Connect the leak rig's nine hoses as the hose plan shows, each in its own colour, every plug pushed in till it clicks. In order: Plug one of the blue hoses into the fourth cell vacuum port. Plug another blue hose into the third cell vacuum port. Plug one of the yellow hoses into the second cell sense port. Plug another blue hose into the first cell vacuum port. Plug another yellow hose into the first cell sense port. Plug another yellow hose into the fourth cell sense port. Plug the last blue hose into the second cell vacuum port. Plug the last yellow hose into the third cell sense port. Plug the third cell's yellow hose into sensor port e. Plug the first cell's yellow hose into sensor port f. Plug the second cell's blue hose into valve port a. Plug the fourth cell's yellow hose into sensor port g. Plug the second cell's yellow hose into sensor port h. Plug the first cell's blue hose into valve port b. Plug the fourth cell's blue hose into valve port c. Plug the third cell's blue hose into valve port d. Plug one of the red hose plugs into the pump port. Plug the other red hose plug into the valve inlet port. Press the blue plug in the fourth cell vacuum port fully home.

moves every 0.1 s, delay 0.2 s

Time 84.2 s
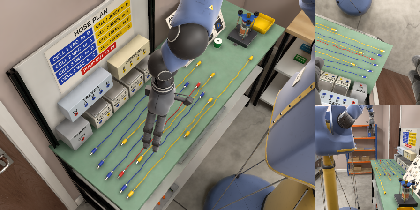C556 R505707376501600500464500407152t500408677i515590678m485590678e554573465

R501499498
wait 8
R501500501t500501500i500499500m500499500
R504503513500502500500t500509500i500491500m500491500
R506507527500505500500t500512500i500488500m500488500
R509511543500509500500t500511500i500489500m500489500e506505537
R512513554500511500500t500508499i500490499m500490499e510506545
R513514559500514500500t500506500i500489500m500489500e512509550
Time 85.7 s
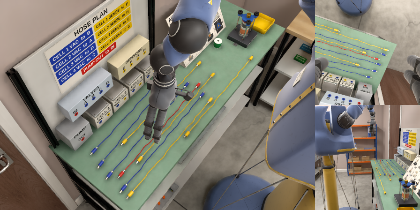C556 R506709384500600500460500409139t500418677i515580679m485580679e554574471

R513515558500516500500t500506500i500489500m500489500e514511550
R512515559501518500500t500506500i500489500m500489500e516512549
R512515558501519500500t500507500i500489500m500489500e517513548
R512515558501519500500t500508500i500489500m500489500e519514548
R512515557501520500500t500508500i500489500m500489500e521515547
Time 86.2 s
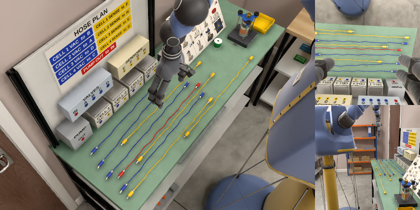C556 R513718417500600499435499424113t500429677i515564678m485564678e562579498

R512515559501521500500t500509500i500488500m500488500e524516546
R513515558501520500500t500509499i500488496m500488496e526516544
R513515558501521500500t500509500i500488491m500488491e529517543
R512514558501521500500t500509500i500488484m500488484e530518542
R512514558501520499500t500509500i500489486m500489486e531519540
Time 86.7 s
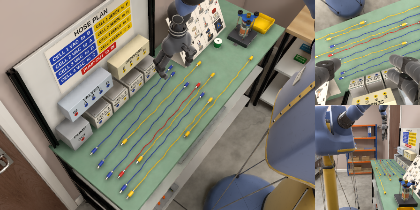C556 R519727449500600499411499454082t500441677i515546676m485546676e576587525

R512514558501518500500t500511493i500490491m500490491e533520538
R512515558501518500500t500512488i500489496m500489496e534520536
R512514557501517500500t500512484i500491499m500491499e534523535
R510513551501514500500t500512488e532538540
R509511546502511500500t500509493i500495500m500495500e530551543
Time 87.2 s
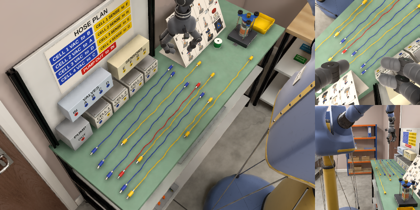C556 R525736482500600499401500489047t500458668i515528660m485528660e594597547

R508510540502508500500t500507498i500496500m500496500
R507508532501506500500t500505500
R505505523501504500500t500505500
R504503515502503500500t500503500
R502501507t500505498i500497499m500497499
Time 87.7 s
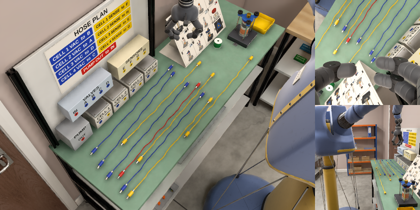C556 R529741504500600499400500506028t500470659i515522660m485522660e610615565

Rt500503500i500499500m500499500
R500498499500500500500t500503499i500498499m500498499
Rt500507498i500495498m500495498
Rt500502500i500501500m500501500
Rt500500501 B500506496
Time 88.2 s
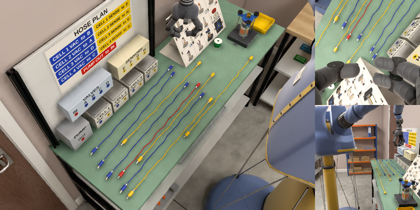C556 R530743509500600500400500509020t500476658i515519660m485519660e613617566

B500516489
R500498496 B501526481
B501537474
B501546468
B502554463
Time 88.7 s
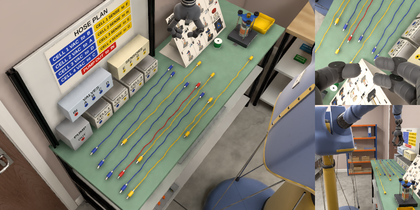C556 R532743506500600500401500513020t500478658i515520660m485520660e616617561

B503559459
B503564455
B503566454
B503566454
B503564455
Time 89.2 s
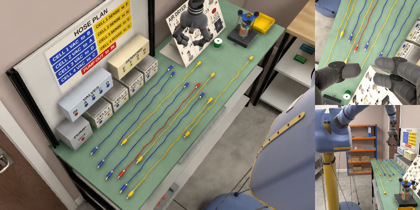C556 R539743493500600500404500528020t500478658i515520660m485520660e629617537

B503561457
B502555462
B501547468
B501539473
R501499499 B501528480
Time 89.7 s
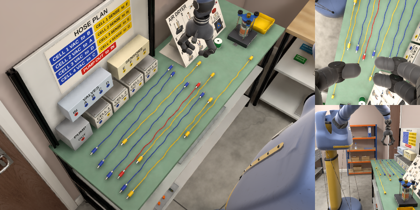C556 R543742480500600500409500543020t500478658i515520660m485520660e640617508

B501517488
hold
hold
hold
hold
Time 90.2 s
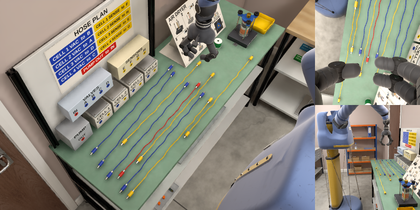C556 R544743476500600500412500547020t500478658i515520660m485520660e644617496

hold
hold
hold
hold
hold
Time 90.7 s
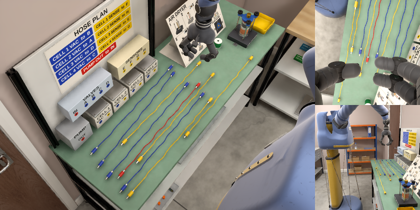C556 R544742475500600500412500547020t500478658i515520660m485520660e643617496

hold
R497508505
R494518511e496522509
R491527518e495533513
R490532522500499500500
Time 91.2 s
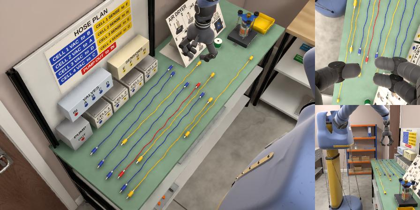C556 R543745478500600500412500547020t500478658i515520660m485520660e642618497

R489537526
R487543529501499501500
R486547532501499501500e481526508
R486548533501498501500e478525507
R485547533e479528507
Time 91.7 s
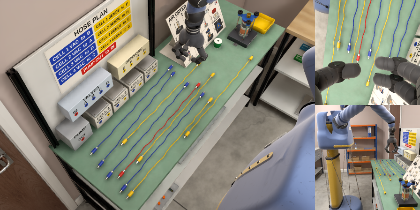C556 R537766492501600499411501546020t500478658i515520660m485520660e635633503

R486548534502499501500e476529506
R486546533502498501500e476529505
R487543530e478529504
R489538526501499501500e484533504
R490533523e490539504
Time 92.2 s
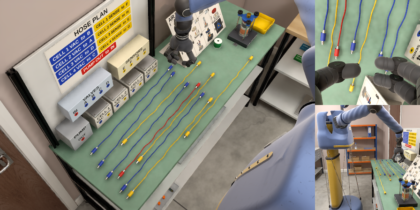C556 R529793511501600499410501543020t500478658i515521660m485521660e621646506

R492526519e498540504
R494520514e499533503
R496512509
R497505502
hold
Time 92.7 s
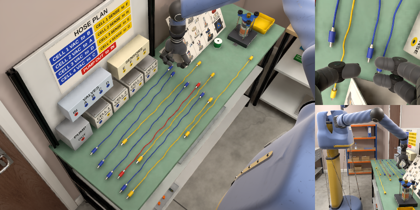C556 R524809522501600499410501543020t500478658i515521660m485521660e616664507

hold
hold
hold
hold
R500497498
R500497497
